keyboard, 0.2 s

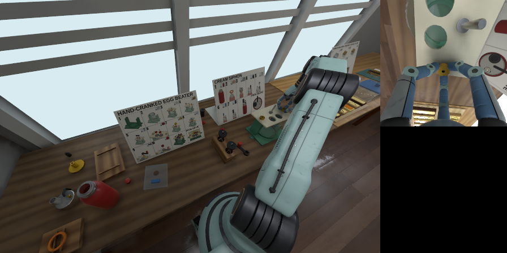R 565 512 572, 0 100 0, -7 0 100, 20, tips 0 -18 146, 16 9 146, -15 9 146. Base. Head -25 50. Camera 666, 0 77 64, 100 0 0

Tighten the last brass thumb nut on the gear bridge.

> d1 f1 s1 e24 x15
